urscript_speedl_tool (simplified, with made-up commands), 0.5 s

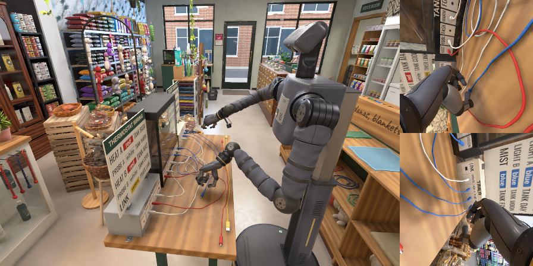R 55 555 1306, -16 79 60, -97 -1 -24, 10, tips 17 29 107, 18 65 107, 6 43 74, -10 40 66, -22 39 60. L 25 623 751, -16 79 -60, 97 0 -25, 7, tips 18 -31 107, 18 -63 107, 6 -44 74, -10 -40 66, -22 -39 59. Base. Camera 1526, 0 41 91, 100 0 0

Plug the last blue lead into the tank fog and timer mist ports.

right: speedl(in_tool([0.039, -0.027, 0.034, 0.20, 0.00, 0.26]), a=5)
right: rq_move(229)
right: set_thumb([0.000, 0.000, 0.000])
right: set_index([0.000, 0.000, 0.000])
right: set_middle([0.000, 0.000, 0.000])
right: set_ring([0.000, 0.000, 0.000])
right: set_little([0.000, 0.000, 0.000])
left: speedl(in_tool([0.000, 0.000, 0.000, 0.00, 0.00, 0.00]), a=5)
left: rq_move(237)
left: set_thumb([0.000, 0.000, 0.000])
left: set_index([0.000, 0.000, 0.000])
left: set_middle([0.000, 0.000, 0.000])
left: set_ring([0.000, 0.000, 0.000])
left: set_little([0.000, 0.000, 0.000])
set_base([0.000, 0.000, 0.000])
